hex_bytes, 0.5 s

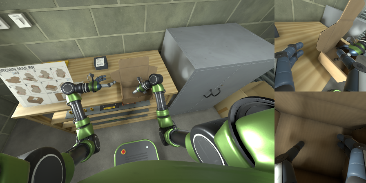R 18 673 452, -18 90 39, 87 -4 49, 88, tips 0 -52 145, 12 52 147, -12 54 145. L -203 531 447, 61 34 72, 79 -21 -57, 90, tips 0 54 145, 12 -53 147, -12 -53 146. Base. Head -10 57. Camera 694, 0 84 55, 100 0 0

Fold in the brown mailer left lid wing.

7FD8057FE8008008004E28008008008008008008008008007B6ABA9367B67CA87748C800800800800800800800800800800800800800800
